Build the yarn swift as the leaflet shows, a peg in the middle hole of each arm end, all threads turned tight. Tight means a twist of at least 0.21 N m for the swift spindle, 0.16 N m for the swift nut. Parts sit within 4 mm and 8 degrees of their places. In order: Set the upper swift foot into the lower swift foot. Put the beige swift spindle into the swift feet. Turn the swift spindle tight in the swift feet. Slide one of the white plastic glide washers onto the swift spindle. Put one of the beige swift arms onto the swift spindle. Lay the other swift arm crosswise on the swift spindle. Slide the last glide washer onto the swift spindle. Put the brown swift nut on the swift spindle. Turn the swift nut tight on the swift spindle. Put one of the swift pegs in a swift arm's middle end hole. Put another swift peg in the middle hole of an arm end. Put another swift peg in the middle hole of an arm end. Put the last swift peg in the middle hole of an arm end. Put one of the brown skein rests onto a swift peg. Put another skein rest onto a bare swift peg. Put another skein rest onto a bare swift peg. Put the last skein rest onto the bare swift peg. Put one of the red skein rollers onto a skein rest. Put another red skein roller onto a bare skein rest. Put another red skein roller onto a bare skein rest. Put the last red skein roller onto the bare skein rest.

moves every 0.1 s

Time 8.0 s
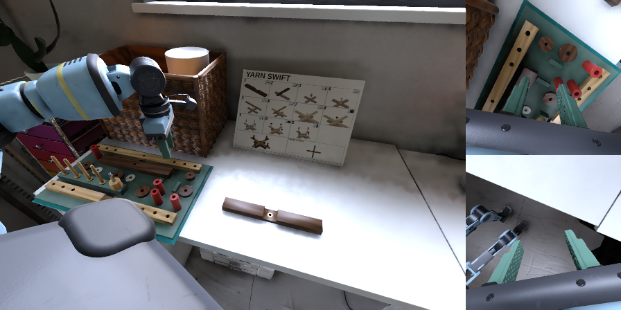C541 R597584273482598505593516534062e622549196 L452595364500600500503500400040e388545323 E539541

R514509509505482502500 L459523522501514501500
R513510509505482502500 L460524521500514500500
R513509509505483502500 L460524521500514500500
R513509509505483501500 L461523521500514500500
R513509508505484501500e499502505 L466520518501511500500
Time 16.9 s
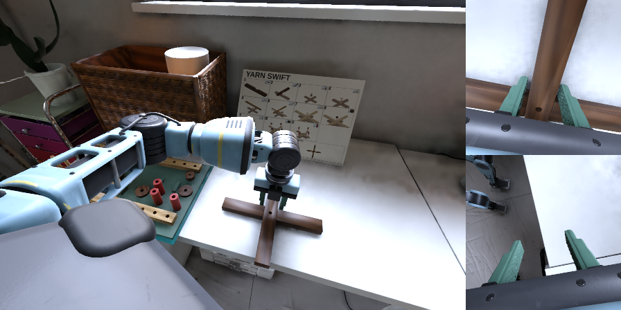C541 R606590279467594510529500596062e621555198 L531626337500600500596501472046e453566340 E539541

hold
L499492500
L498479500
L487473502e486484505
L469476504
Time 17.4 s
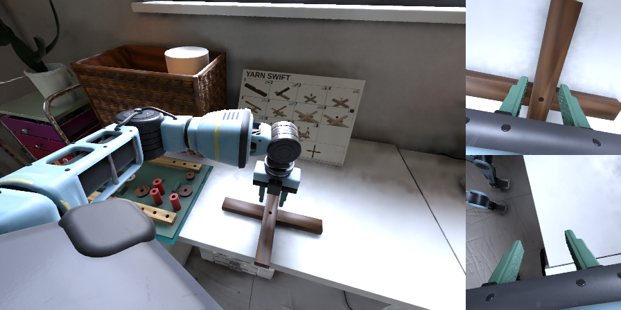C541 R606590279467594510529500596062e621555198 L528619338500600501596500472046e450562341 E539541

L455481505
L450484506
L450485505
L450485505
L450486506
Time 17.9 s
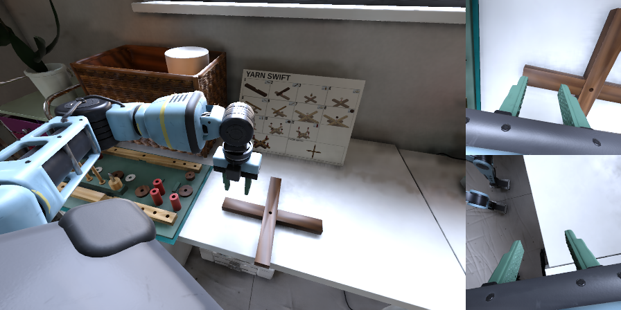C541 R606590279467594510529500596062e621555198 L502609341500600500596500472046e424556340 E539541

L450487506
L450487506
L450488506
L450489506
L449490506
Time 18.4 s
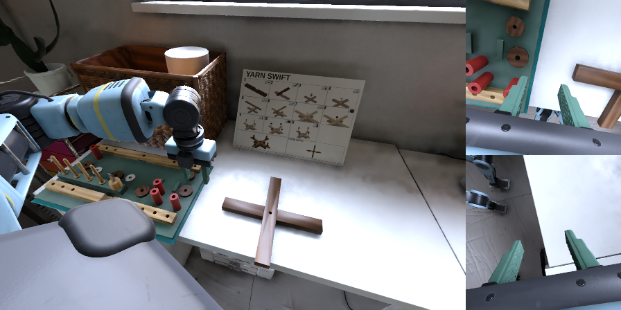C541 R606590279467594510529500596062e621555198 L474603344501600500596500472046e397550330 E539541

L449491506
L449492506500500501500
L449493506
L449494506
L449495506e472491464
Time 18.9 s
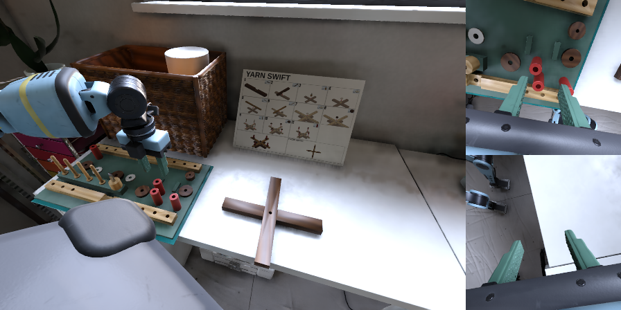C541 R606590279467594510529500596062e621555198 L446599348500600500596500472046e377542311 E539541

L449496507
L448498507
L448499506500500501500
L453498506
L461498505e490497477
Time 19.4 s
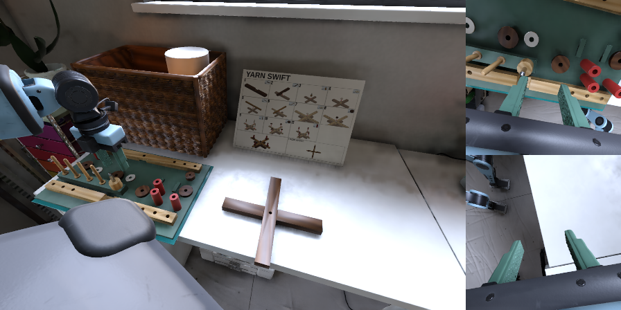C541 R606590279467594510529500596062e621555198 L418597351500600500596500472046e366537293 E539541

L473499503e495500487
L488500501
hold
hold
hold
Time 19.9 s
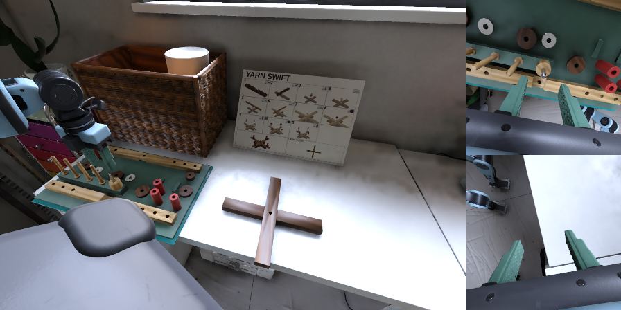C541 R606590279467594510529500596062e621555198 L411597352500600500596500472046e365537289 E539541

L500512500
L500523499
L500528499
L501527500
L500527500
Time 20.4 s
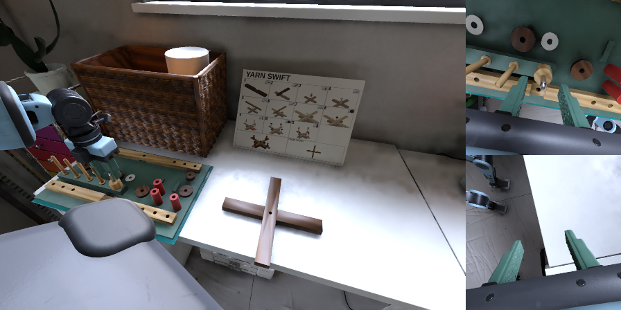C541 R606590279467594510529500596062e621555198 L411608352500600500596500472046e366537291 E539541

L500526500
L500521500e501506504
L500514500e501505503
L500507500
hold
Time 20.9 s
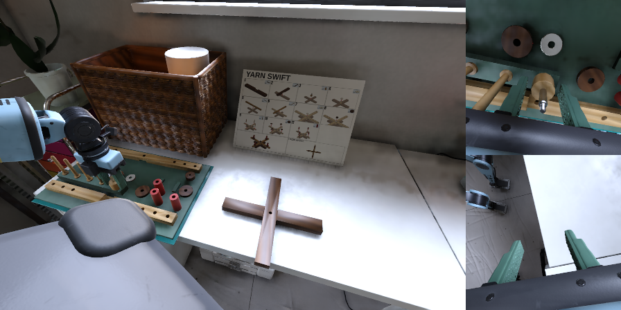C541 R606590279467594510529500596062e621555198 L411618352500600500596500472046e366538293 E539541

hold
R491503509 L500500500500500500460
R481507519 L500498500500500500460
R471510528 L500490501500500500460
R465512534 L502480500
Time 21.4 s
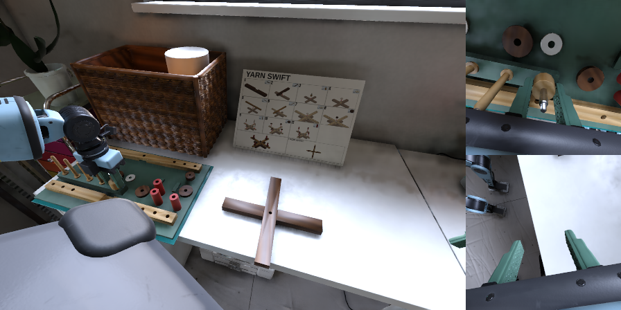C541 R598592287467594510528500596062e619557205 L411616352499600500596501472030e366538292 E539541

R462513537500500501500e485504537 L510475498500498500500
R462513537 L520475496500494499500
R462512537 L534479494500490500500
R461513537 L546484492500486500500
R463513536500500500500 L552489490500485500500
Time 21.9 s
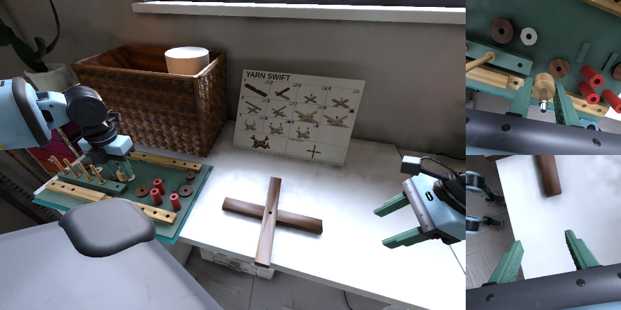C541 R577599307466594510528500596062e608560226 L425604349499600500599501486030e368538297 E539541

R466512533 L553492490500484499500
R474509525e480499523 L553495490499484499500
R483505516 L553498490499484499500
R493502508 L554500490500484500500
L554501490500484500500
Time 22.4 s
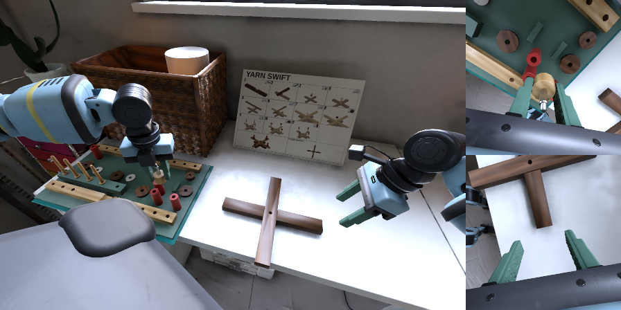C541 R565603319466594509528501596062e598560238 L455602344499600500599501516030e382544317 E539541

R500500500 L554502490500484499500
L553504490500484499500e542510533
L552506490500484499500e546509530
L552506491500484499500e550508527
L553508490500484500500e552510524
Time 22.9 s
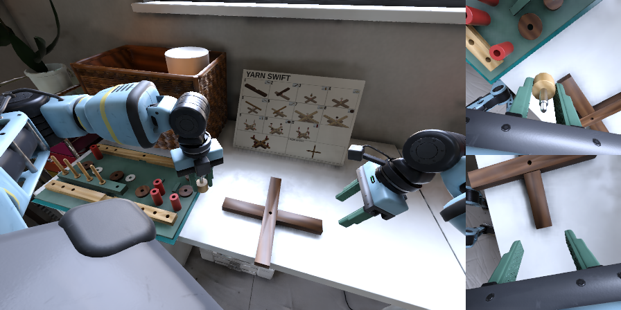C541 R565604319466594510528500596062e598560238 L484604338500600500589500545030e406550335 E539541

L553507491500484500500
L552508490500484499500
L553509490500484499500
L553509491500484499500
L551509491500485499500
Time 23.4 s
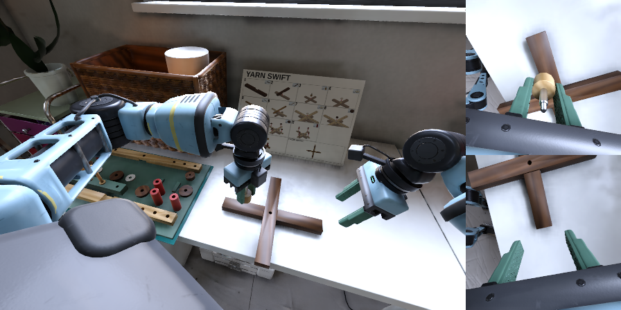C541 R565603319466594510528500596062e598560238 L513609332500600500572500570030e436557342 E539541

L544508492500489500500e544505500
L534506493500493500500e535502498
L519503497
L506501499500499499500
hold
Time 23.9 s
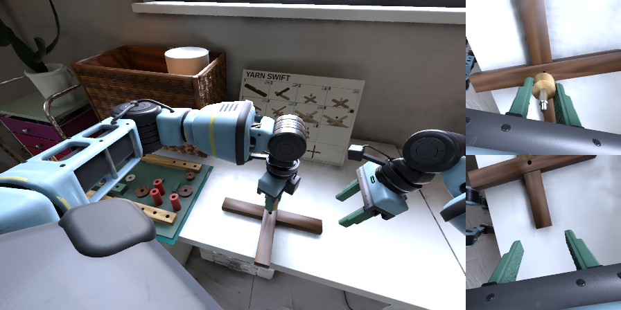C541 R565604319466594510528500596062e598560238 L529612330500600500563500578030e451559342 E539541

hold
R492510502500499500500 L500507501
R484521504 L500514501
R483527505500499500500 L499513501
R486529504 L499507500
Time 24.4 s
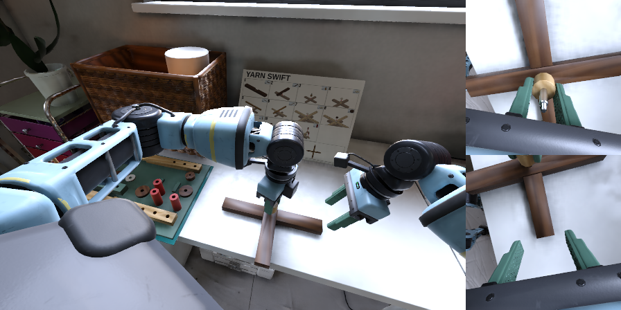C541 R560611320466594509527500596062e595564239 L528616330500600500563500578030e451561341 E539541

R490531502 L500505500
R492531502 L500505500
R495526502 L500504500
R498519501 L500501500
R500510500
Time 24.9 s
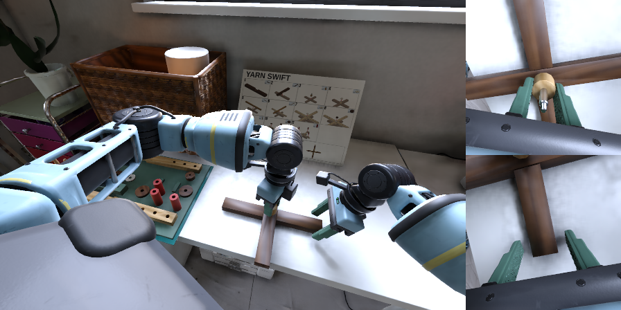C541 R557626321466594509527500596062e591572240 L529618330500600500563500578030e451562341 E539541

hold
hold
L500504500
L500507500
L500506500
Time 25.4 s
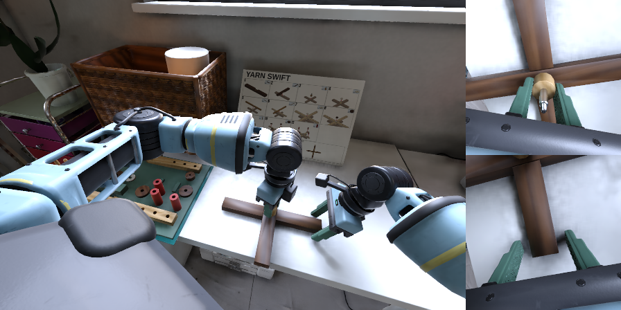C541 R557626321466594510527500596062e591572240 L529619330500600500563500578030e451563341 E539541

hold
hold
R500500500500500500460
R500500500500500500460
R500500500500500500460
R500501500500500500460
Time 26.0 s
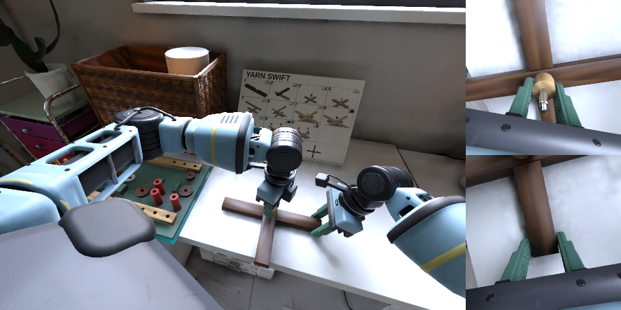C541 R557626321466594510527500596036e591572240 L529619330500600500563500578030e451563341 E539541

R500501500500500500464
hold
L500503500500503500500
L500503500500522500500
L500503500500543500500e500495501
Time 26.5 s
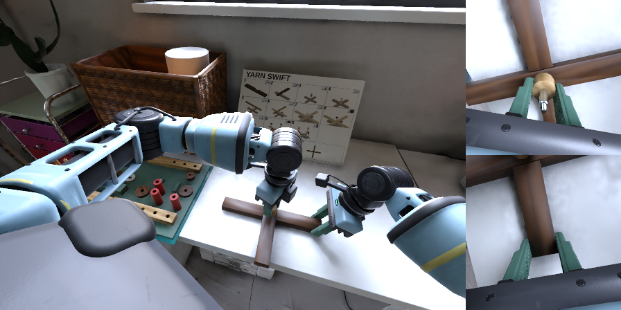C541 R557626321466594510527500596035e591572240 L529619330500600500573500568030e451563341 E539541

L500503500500551500500
L500503500501553500500
L500503500501554499500e500495501
L501503500500554499500
L501503500500553499500
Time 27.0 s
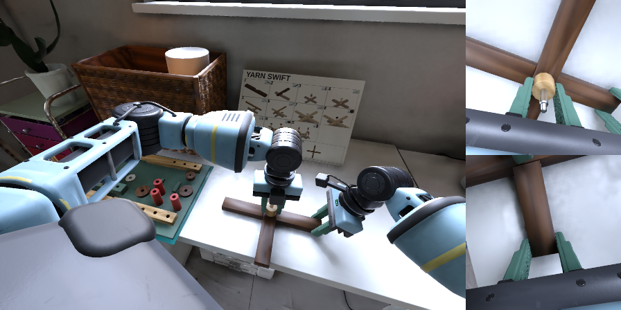C541 R557626321466594510527500596035e591572240 L528619330499600500597501477030e452560342 E539541

L501503500500554499500
L502503500500553499500e501495501
L502503500500554499500
L502503500500554499500
L502503499500554499500
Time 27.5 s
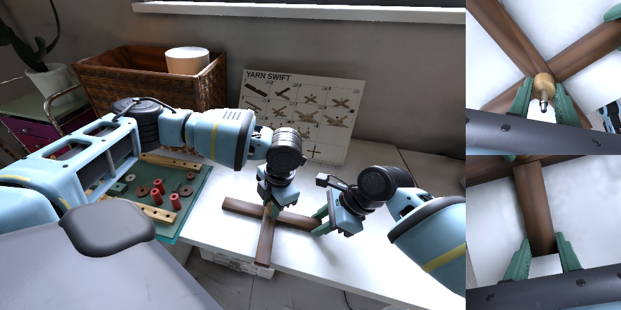C541 R557626321466594510527500596035e591572240 L528619330499600500533501405030e452557342 E539541

L502503499500554499500e502497500
L503503499500554499500
L503503498499554499500e502497500
L503503498499554499500
L502503497499554499500
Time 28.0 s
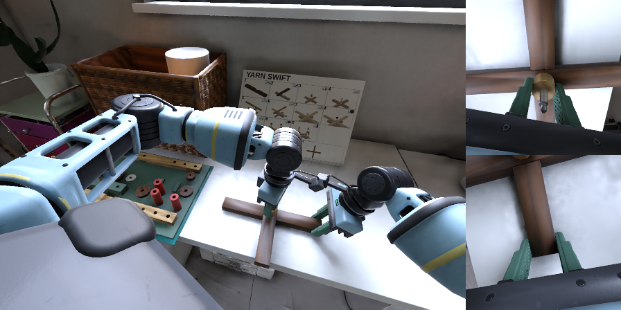C541 R557626321466594510527500596035e591572240 L528620331499600501437500422030e452556342 E539541

L502503497499554499500e500496501
Re501497501 L502503497499554499500
L502503497499554499500
L501503496499554499500
L501503497499554499500
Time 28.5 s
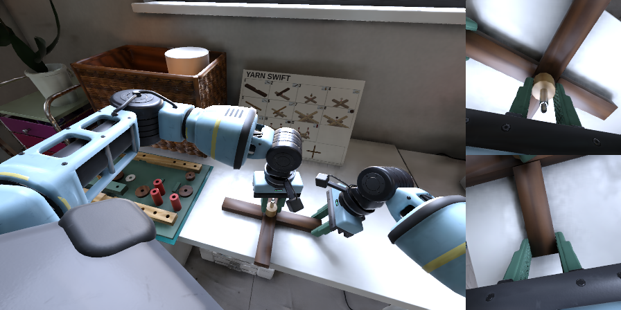C541 R557626321466594510527500596035e591571240 L528619331499600501401499511030e452554342 E539541

L501503497499554499500e501499500
L500503497499554499500
L500503497499554500500
L500503497499550500500e501499500
L500503497499531500500
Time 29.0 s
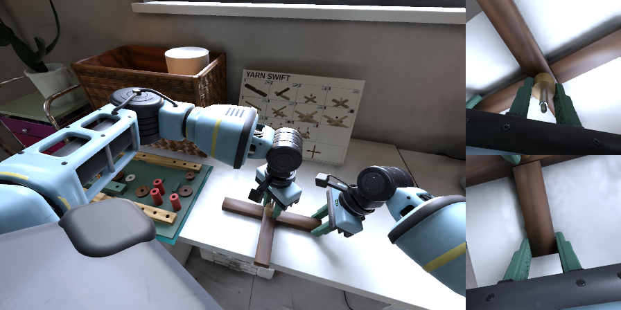C541 R557626321466594510527500596035e591571240 L529619330500600501454499589030e453552342 E539541

L499503498499512500500
hold
L499503498
L499503498499500500512
hold
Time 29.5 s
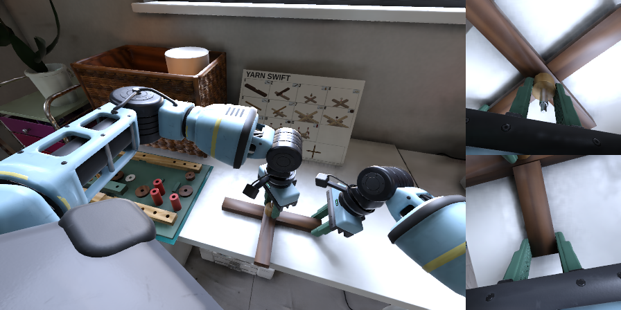C541 R557626321466594510527500596035e591571240 L529620330500600501464499593034e453552343 E539541

hold
hold
L500500500500496500500
L500500500500478500500
L500500500500458500500e500500500
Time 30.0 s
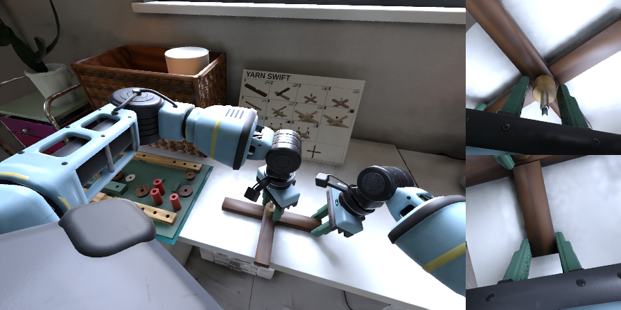C541 R557626321466594510527500596035e591571240 L528620330500600500451500587042e453553342 E539541

L500500500499449500500
L501500500499447500500
L500501500500447501500e500501500
L500500500500447501500
L500500500500447500500
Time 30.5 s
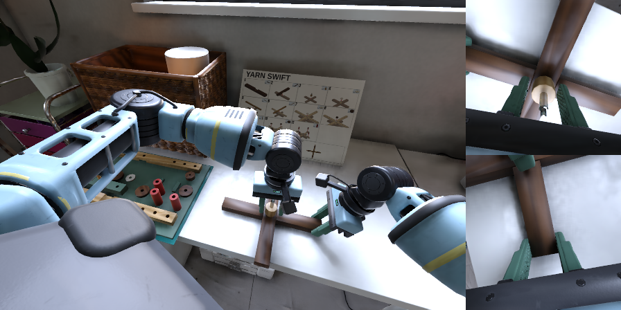C541 R557626321466594510527500596035e591571240 L528620330500600500400500506042e452554342 E539541

L500500501500447500500
L500500501500447500500e499501500
L500500500499447501500
L500500500499447501500
L500501500500447500500
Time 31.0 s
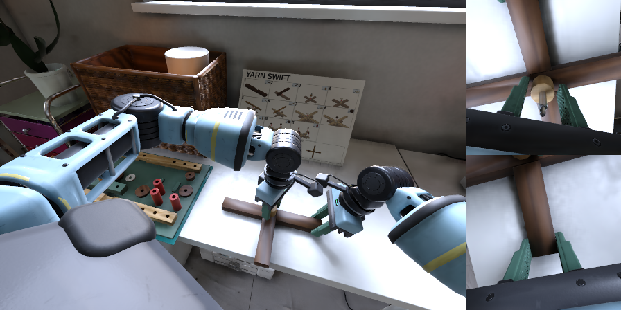C541 R557626321466594510527500596035e591571240 L528620330500600500441500419042e452556342 E539541

L500500500500447500500e499501500
L500500500499448500500
L500500500500447500500
L500501500500447501500
L501500500499448501500e500501500
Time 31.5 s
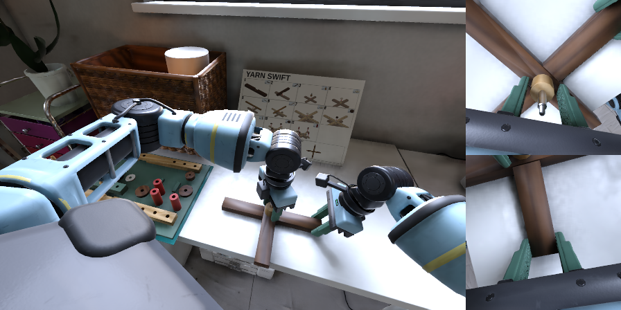C541 R557626321466594510527500596035e591571240 L528620330500600500537500407042e452558342 E539541

L500500500499447500500
L500500501500447500500
L500500501500447500500
L500500500500447500500e500503499
L500500500500447500500
